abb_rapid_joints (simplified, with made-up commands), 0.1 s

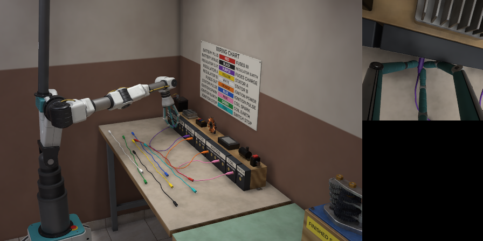R joints 99 -17 -128 2 -62 82 -48, 800 59 54, 20 -12 -97, -37 -93 3, 12, tips 0 -18 196, 8 4 200, -8 6 200. Torso joints 262. Base. Camera -322 -2151 997, 44 83 -34, 88 -47 0
MoveAbsJ [99.2,-17.3,-127.8,2.4,-61.7,81.9,-48.4], v10, fine, tool0;
g_MoveTo 11.7;
Set_thumb [0.0,-17.6,196.3];
Set_index [7.9,4.3,199.9];
Set_middle [-8.5,5.6,200.2];
Set_torso [262.5];
Set_base [0.0,0.0,0.0];

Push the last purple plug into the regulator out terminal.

MoveAbsJ [98.6,-18.0,-128.3,0.5,-61.6,82.2,-49.1], v80, fine, tool0;
g_MoveTo 16.0;
Set_thumb [0.0,-24.7,196.9];
Set_index [13.9,0.8,199.8];
Set_middle [-5.5,1.1,198.2];
Set_base [0.1,0.0,0.0];
